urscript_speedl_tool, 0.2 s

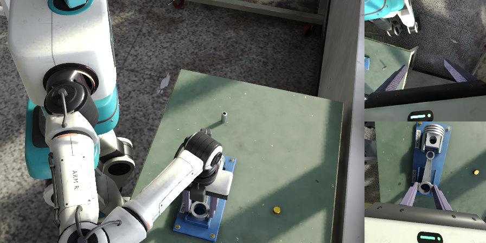R 42 1026 509, 1 100 1, 96 0 -27, 50. L -8 808 1135, 0 100 0, -17 0 99, 128. Base. Camera 1082, 0 80 60, 100 0 0

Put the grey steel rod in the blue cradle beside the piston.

speedl(in_tool([0.075, -0.003, 0.007, 0.01, -0.03, 0.02]), a=5) # right
rq_move(186) # right
speedl(in_tool([0.000, 0.000, 0.000, 0.00, 0.00, 0.00]), a=5) # left
rq_move(0) # left
set_base([0.000, 0.000, 0.00])
